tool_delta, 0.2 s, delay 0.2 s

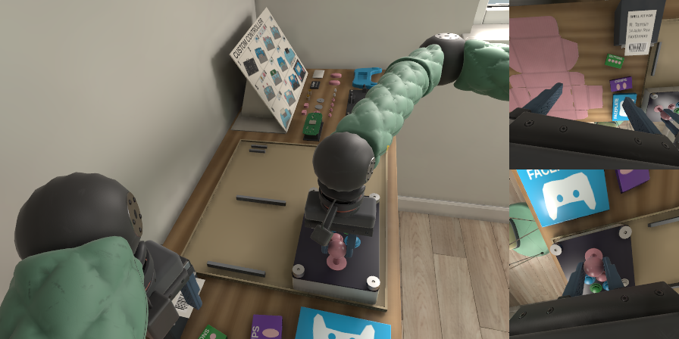R 93 546 395, 0 100 0, -96 0 28, 33. L -158 404 177, 0 100 0, 53 0 85, 110. Base. Camera 1447, -7 65 76, 99 11 0

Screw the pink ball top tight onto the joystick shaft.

R501500502500500601491 L500500500 B500500500
